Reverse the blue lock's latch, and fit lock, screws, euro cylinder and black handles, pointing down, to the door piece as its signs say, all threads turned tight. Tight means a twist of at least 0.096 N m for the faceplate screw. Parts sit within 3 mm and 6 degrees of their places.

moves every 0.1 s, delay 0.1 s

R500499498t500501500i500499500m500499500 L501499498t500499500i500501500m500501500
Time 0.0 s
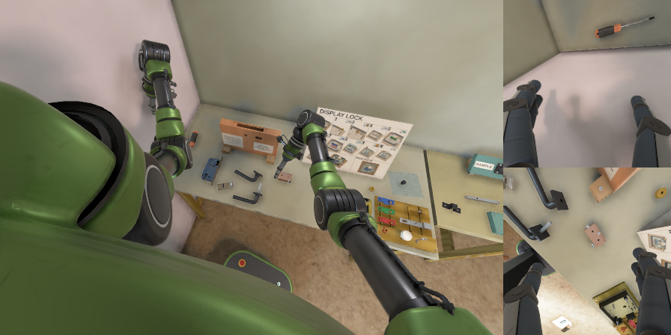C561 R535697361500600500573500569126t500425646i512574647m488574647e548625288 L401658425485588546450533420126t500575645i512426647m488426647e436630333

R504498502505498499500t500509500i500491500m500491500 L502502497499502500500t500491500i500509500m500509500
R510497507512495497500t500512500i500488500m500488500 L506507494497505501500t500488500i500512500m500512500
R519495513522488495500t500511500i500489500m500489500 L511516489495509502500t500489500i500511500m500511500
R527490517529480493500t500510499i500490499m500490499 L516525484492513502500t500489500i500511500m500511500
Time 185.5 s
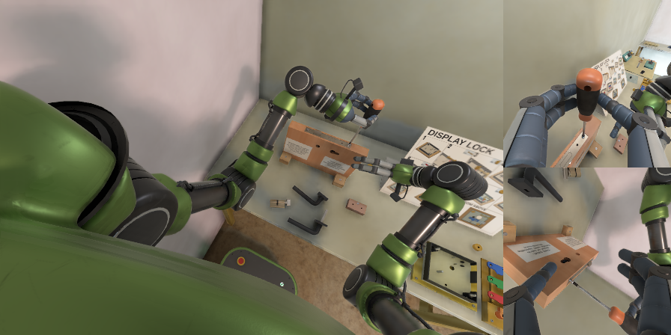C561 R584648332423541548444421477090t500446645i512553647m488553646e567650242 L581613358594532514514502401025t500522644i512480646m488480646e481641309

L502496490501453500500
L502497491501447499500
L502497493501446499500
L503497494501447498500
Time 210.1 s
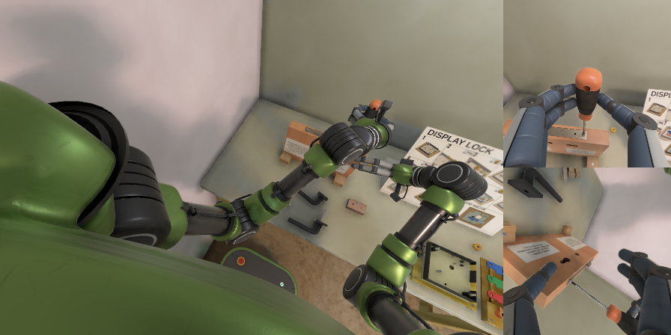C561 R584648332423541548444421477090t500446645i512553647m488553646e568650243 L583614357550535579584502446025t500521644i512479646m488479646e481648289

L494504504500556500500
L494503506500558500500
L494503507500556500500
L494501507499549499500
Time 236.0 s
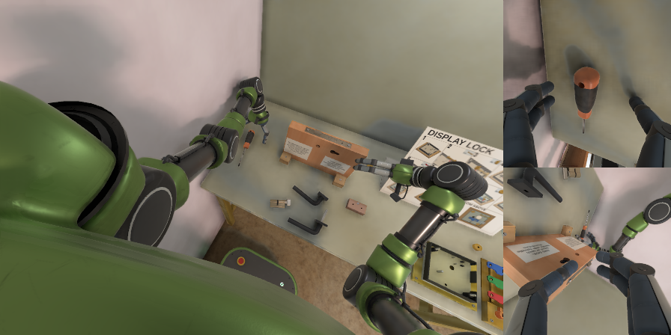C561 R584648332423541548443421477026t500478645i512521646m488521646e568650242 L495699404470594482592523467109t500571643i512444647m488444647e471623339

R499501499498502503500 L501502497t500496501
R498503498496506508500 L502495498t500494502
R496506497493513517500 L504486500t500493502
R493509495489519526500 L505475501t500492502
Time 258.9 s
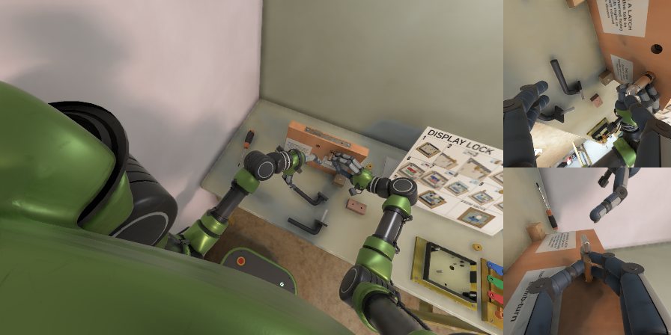C561 R575668351427490567507400494002t500490644i512510646m488510646e566650243 L544669337555583508574447542112t500565646i512436646m488436647e443655264

R501499503
hold
hold
hold
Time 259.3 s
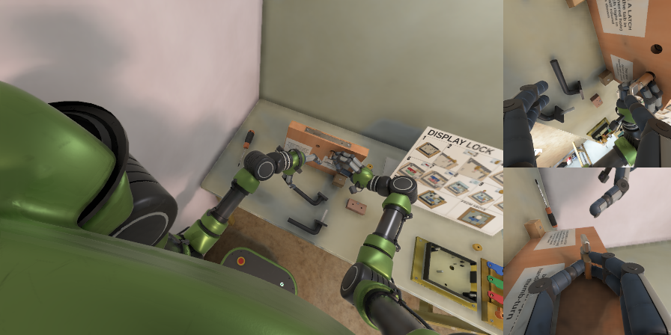C561 R575668352427490568507400494002t500490644i512510646m488510646e566650244 L544669337555583508574447542112t500565646i512436646m488436647e444655264

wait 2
Rt500519490i500481490m500480490
Rt500507497i500493497m500493497
Rt500499500i500501500m500501500
Rt500498500i500502500m500502500
Rt500498500i500503500m500503500
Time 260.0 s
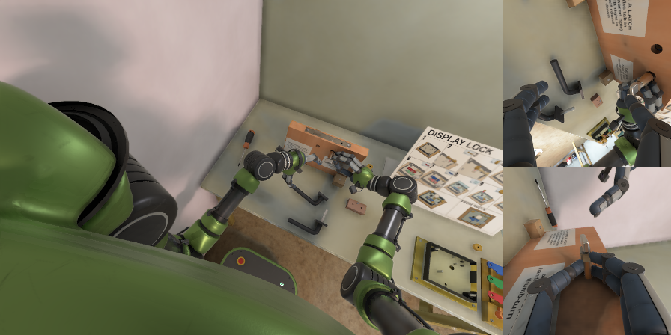C561 R575668352427490568507400494006t500488645i512511646m488511646e566650244 L544669337555583508574447542112t500565646i512436646m488436647e444655264

Rt500497500i500504500m500504500
Rt500493500i500507500m500509500
Rt500491501m500510501
Rt500494500m500510501
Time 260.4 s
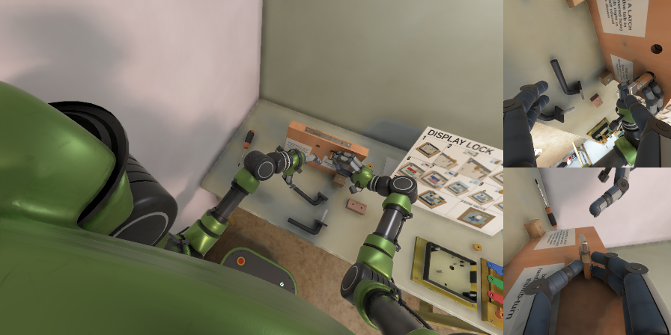C561 R575668352427490568507400494016t500483645i512516646m488515645e566650244 L544669337555583508574447542112t500565646i512436646m488436647e444655264

Rt500498500m500508501
R499499499500501500500m500506501
R497499498499507500500i500501500
R494499496498515499500m500503501
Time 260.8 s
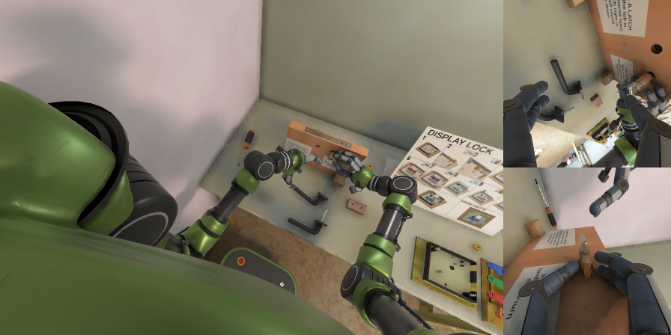C561 R575668352428490568507400494024t500479645i512519646m488522646e565650243 L544669337555583508574447542112t500565646i512436646m488436647e444655264

R490500493497526499500
R487499491497534498500t500500501m500500501
R485499489496540498500m500497500
R484498488496543498500m500496500
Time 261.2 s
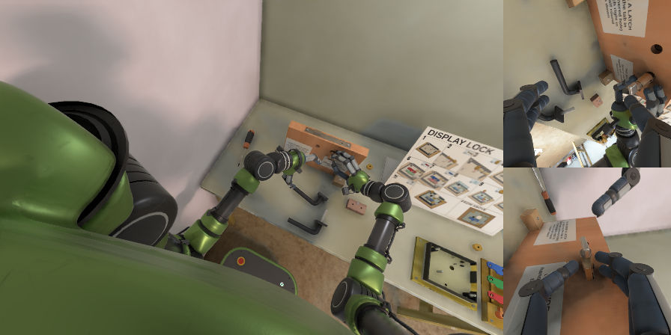C561 R573668351449494586504400496026t500479645i512520646m488524647e553655228 L544669337555583508574447542112t500565646i512436646m488436647e443655264

R485497488497544499500
R485496489497543499500
R488495491499536499500
R490495493500529499500
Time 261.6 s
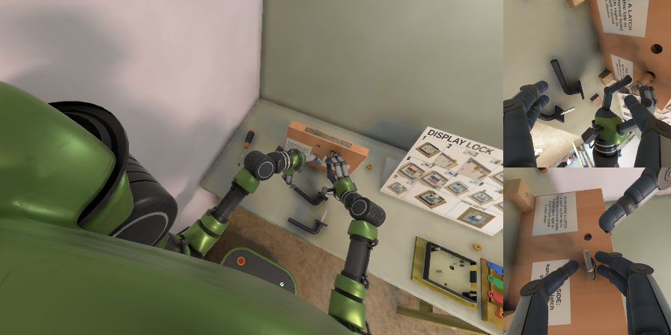C561 R569668349493500600501400501024t500479646i512520646m488521647e545655211 L544669338555583508574447542112t500565646i512436646m488436647e444655265

R494496495500518499500
hold
R499499498500504500500
hold
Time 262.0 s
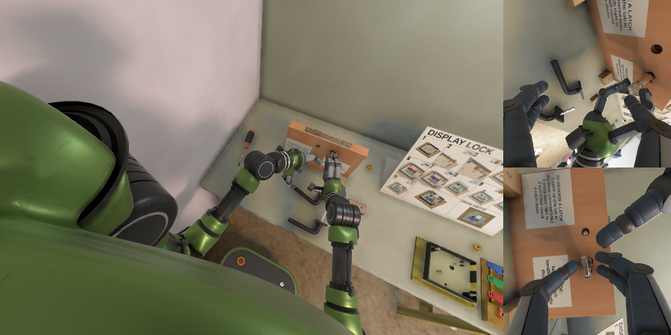C561 R568667347513500599500400500024t500479646i512520646m488521647e546654207 L544669338555583508574447543112t500565646i512436646m488436647e444655265

hold
hold
R500499499
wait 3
Rt500505500i500497501m500495500
Rt500506500i500496501m500494500
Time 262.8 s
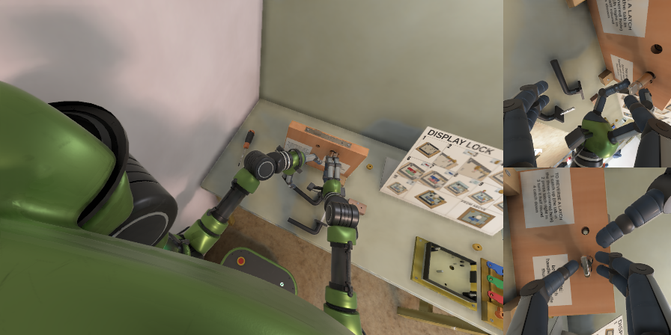C561 R568667347514500599500400500024t500479646i512520646m488521647e546654207 L544669338555583508574447542112t500565646i512436646m488436647e444655264

Rt500506500m500494500
Rt500506500i500494500m500494500
Rt500506500i500494500m500494500
Rt500501500i500494500m500494500
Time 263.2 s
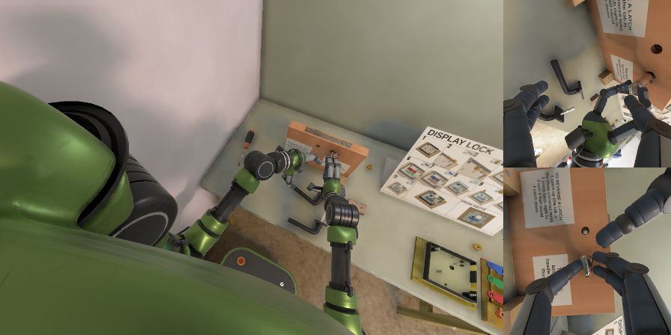C561 R568667347514500599500400500011t500486646i512515647m488513647e546654207 L544669338555583508574447542112t500565646i512436646m488436647e444655264

Ri500494499m500494499
Rt500499499i500494499m500499499
Ri500494500
Rt500504499i500499500m500496499
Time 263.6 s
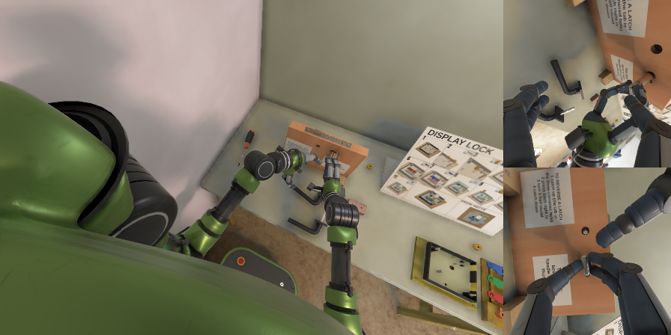C561 R568667347514500599500400500007t500485646i512508646m488510647e546654207 L544669338555583508574447542112t500565646i512436646m488436647e444655265

Rt500510496i500496497m500492497
Rt500515493i500492495m500488495
Rt500516493i500490495m500487495
hold
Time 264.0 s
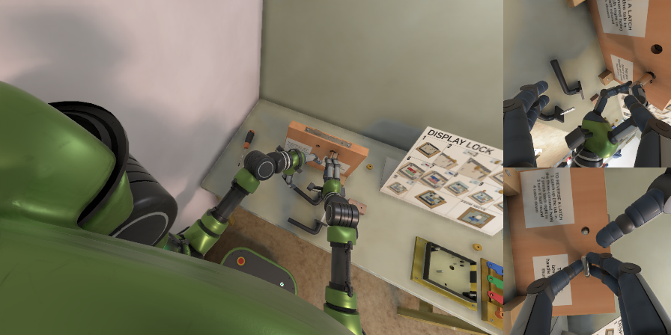C561 R568667347514500599500400500003t500488645i512507646m488509646e546654207 L544669338555583508574447543112t500565646i512436646m488436647e444655264

Rt500514494
Rm500488495
R500499500
R501499502
R503499505
R504499508
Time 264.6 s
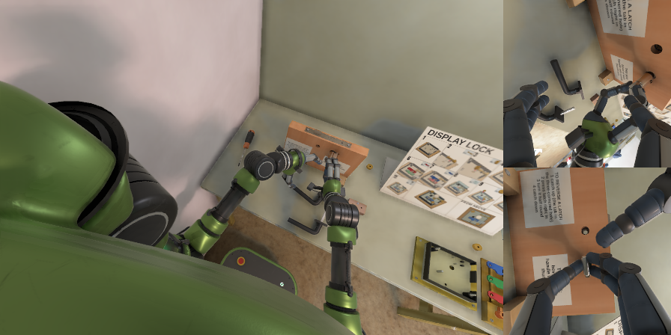C561 R568667348514500599500400500003t500488645i512507646m488509647e546654208 L544669338555583508574447542112t500565646i512436646m488436647e444655265

R504499509
R504499509
R504499509
hold
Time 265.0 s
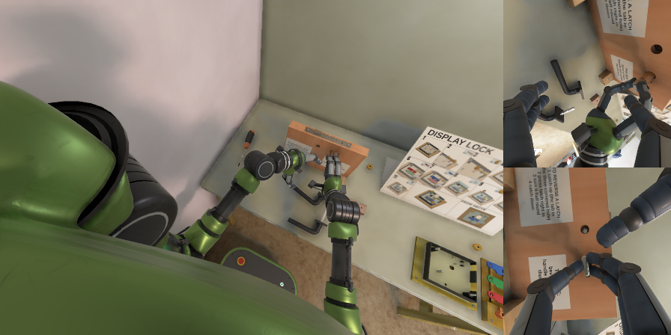C561 R570667351514500599500400500003t500488645i512507646m488509647e546655211 L544669338555583508574447543112t500565646i512436646m488436647e444655265

hold
hold
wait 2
Ri500489495m500487494
hold
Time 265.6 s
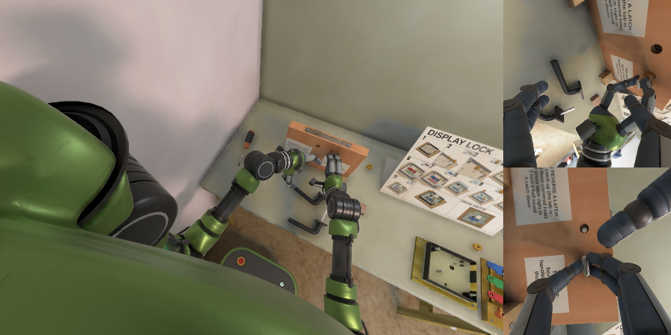C561 R570667352514500599500400500002t500488645i512507646m488508647e546655212 L544669338555583508574447542112t500565646i512436646m488436647e444655265

hold
Rt500507498i500495498m500493498 Lt500492500i500509500m500508500
Rt500501500i500500501m500500501 Lt500488500i500513500m500512500
Rt500499500i500502500m500502500 Lt500488500i500512500m500512500
Rt500497500i500503500m500503500 Lt500489500i500512500m500512500
Rt500496499i500504499m500504499 Lt500488500i500513500m500512500
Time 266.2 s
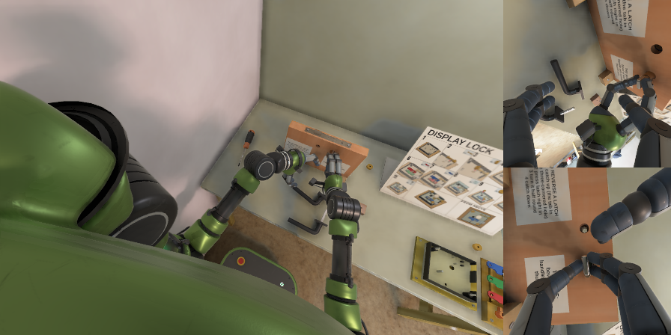C561 R570667352514500599500400500006t500486645i512509647m488510647e546655212 L544669338555583508574447543088t500553646i512448646m488448647e444655265

Rt500492500i500510500m500510500 Lt500488500i500512500m500512500
Rt500487500i500515500m500515500 Lt500488500i500512500m500512500
Rt500491501m500512500 Lt500488500i500512500m500512500
Lt500488500i500512500m500512500
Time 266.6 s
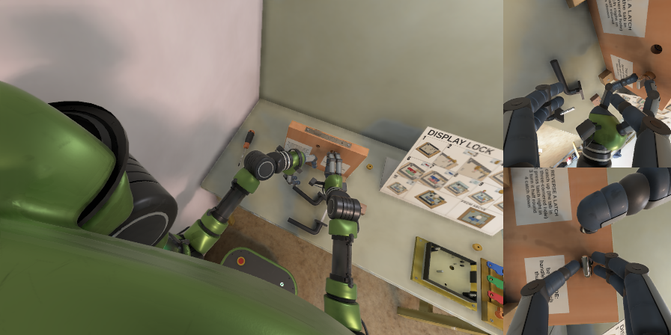C561 R570667352514500599500400500027t500476645i512520646m488521647e546655212 L544669338555583508574447542060t500539646i512463646m488462647e444655264

Rt500498500 Lt500499500i500501500m500501500
Ri500502501 Lt500491498i500507499m500507499
Lt500496500i500503500m500504500
Ri500501500 Lt500495500i500505500m500505500
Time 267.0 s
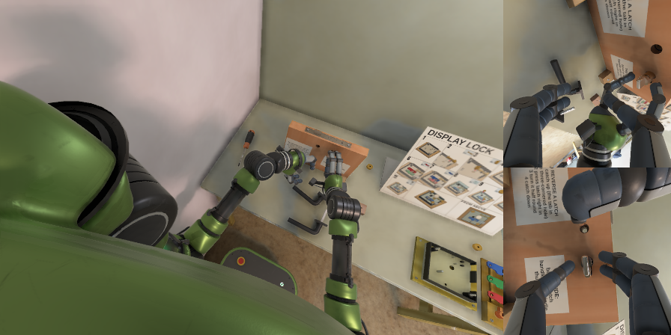C561 R570667352514500599500400500035t500473646i512526647m488526647e546655212 L544669338555583508574447542043t500530645i512471646m488470646e444655264

Lt500495499i500504499m500504499
Lt500484495i500512497m500512497
Lt500501500i500500501m500501500
hold
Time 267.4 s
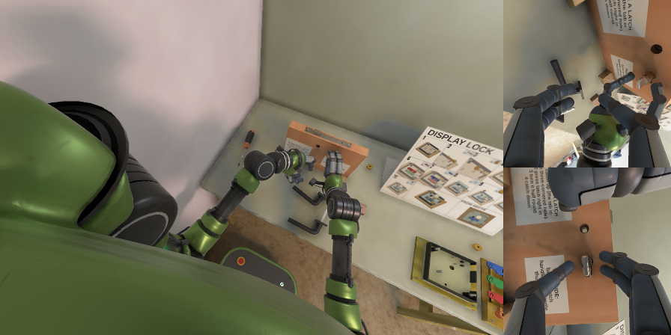C561 R570667352514500599500400500036t500473645i512526646m488526647e546655212 L544669338555583508574447542024t500519643i512479645m488478645e444655264

Li500495502
R499499495 L499500499503502501500
R498499486 L496500498508506503500
R496500477499499498500 L493501497517511507500
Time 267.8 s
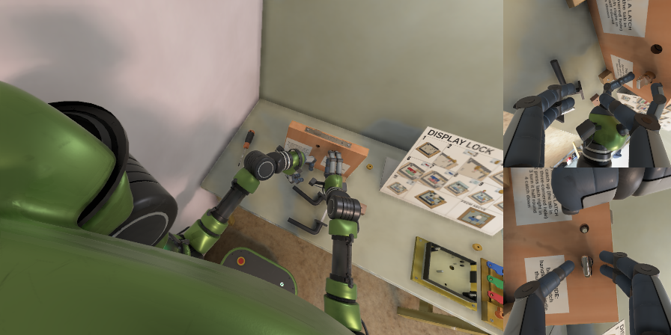C561 R570667351514500599500400500036t500473645i512526646m488526647e546655211 L544669338554583509574447541036t500527645i512475647m488474646e444655264

R495500470497498494500 L489502496526517510500
R494501468493494487500 L486504495533522514500
R492504469489489477500 L484504496537526515500
R490507471485485470500 L484504496539528517500
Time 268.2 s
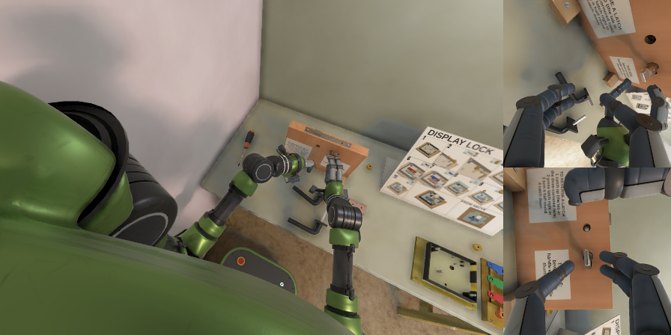C561 R569668343511504599492400505036t500473645i512526646m488526647e544654203 L540670337548585523585449512036t500527645i512474647m488474646e441654261

R488508474483482465500 L483505496540528517500
R486509475482480464500 L484504496540528517500
R485509475481478464500 L484504495540529517500
R485510475481477465500 L484504495540529518500
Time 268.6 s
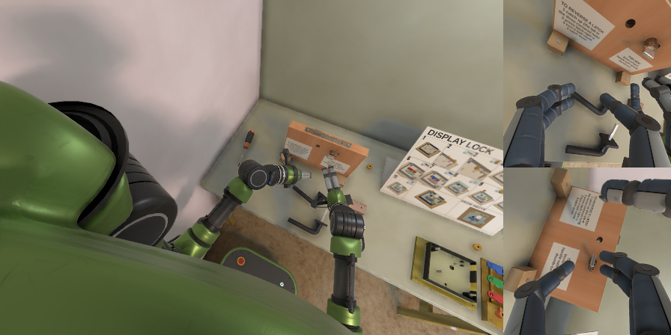C561 R564671335495522598454413517036t500473645i512526646m488526647e544653198 L535672337543578546589470466036t500527645i512474647m488474646e436653257

R485510476481476466500 L484504495539529519500
R484510477481475467500 L485504496539529519500
R484510478482473468500 L486504496539529519500
R484510478482472468500 L486504496539528519500
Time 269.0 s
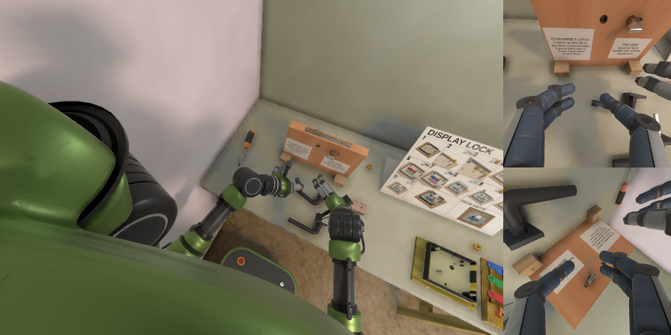C561 R559675327483546587422440516036t500473645i512526646m488526647e546652197 L530673336547563562575509435036t500527645i512474647m488474646e431651252

R484510478482471469500 L487504496540528519500
R483510478482470470500 L487503497540528519500
R483510478482469471500 L487504497540528520500
R483510478482468472500 L488503497539527520500
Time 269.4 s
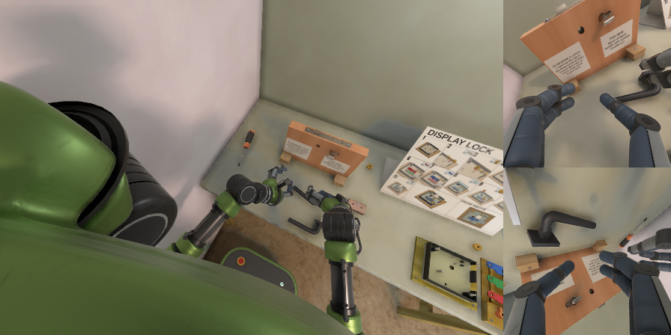C561 R554678320477569569404471497036t500473645i512526646m488526647e548652197 L526674336557543570547553429036t500527645i512474647m488474646e427648246

R482509478482467473500 L488503497539527520500
R482509477481466475500 L488503497540526520500
R482509477481465476500 L488502497540526521500
R482510477481465477500 L489502497540525522500
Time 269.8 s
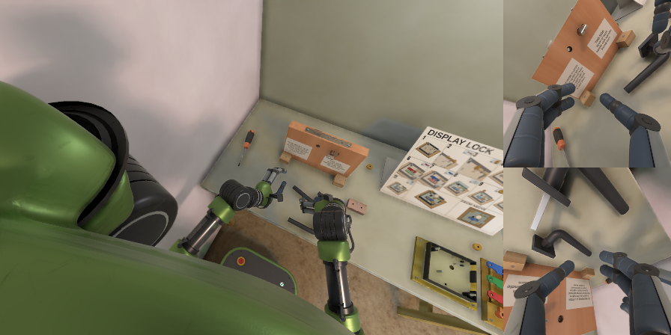C561 R548682313480587544406496465036t500473645i512526646m488526647e550653198 L523674335570526567514586451036t500527645i512474647m488474646e424646241

R482510477481464478500 L489501497540525522500
R483509478480464480500 L490502497540524522500
R484509478480465482500 L490502497539523522500
R486507481483469485500 L491501498534520519500
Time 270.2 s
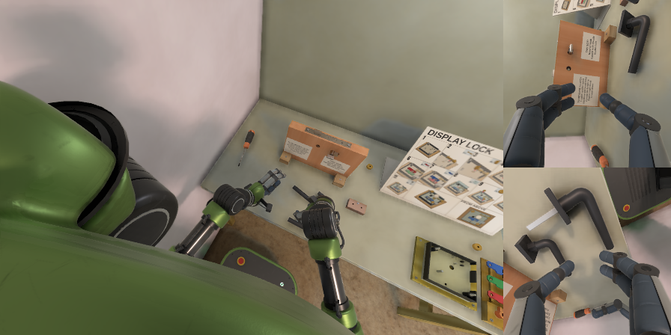C561 R542686305490598518427505432036t500473645i512526646m488526647e552653202 L520674334582516555484599494036t500527645i512474647m488474646e423644237

R488506484486475489500 L493501498527516516500
R492504489490483493500 L495500498518511511500
R496502493494490496500
hold
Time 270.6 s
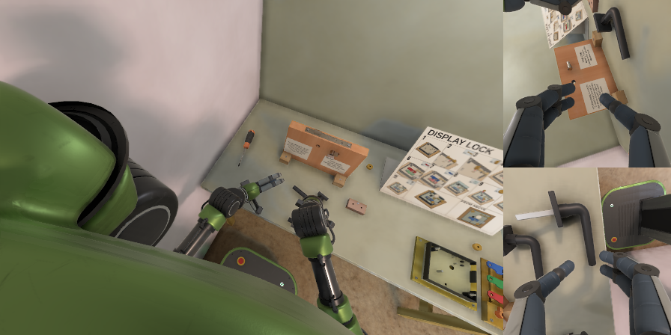C561 R539687300499600501448500415036t500473645i512526646m488526647e552654204 L518675333588516545470592526036t500527645i512474647m488474646e423643234

L500500500
L500500500501500500500
hold
hold
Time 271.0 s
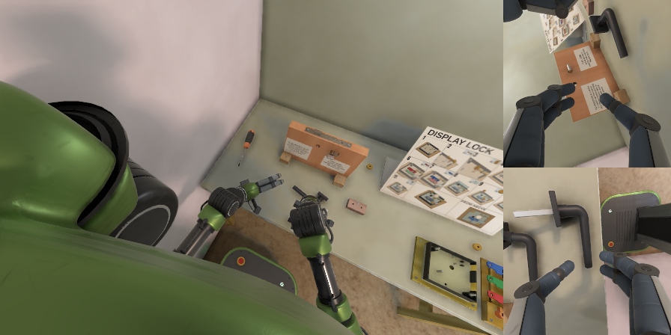C561 R539688299500600500450500413036t500473645i512526646m488526647e552654204 L518675333588516544470591528036t500527645i512474647m488474646e423643234

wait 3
R500500500
hold
hold
R500510500
R501520500
R501529500
